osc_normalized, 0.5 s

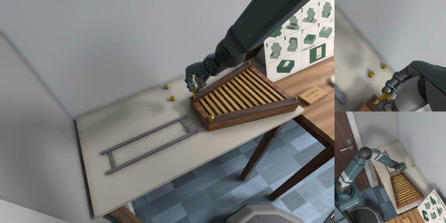R 626 60 101, 0 0 -100, 100 8 0, 9, tips 14 34 124, 24 59 125, 6 57 126. Base. Camera 222 357 594, 58 -25 -78, -49 -87 -9

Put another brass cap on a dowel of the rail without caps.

[0.002, 0.009, -0.076, 0.000, 0.000, 0.000, 1.00, 0.000, 0.000, 0.000, 0.000, 0.000, 0.000, 0.000, 0.000, 0.000, 0.000, 0.000, 0.000]
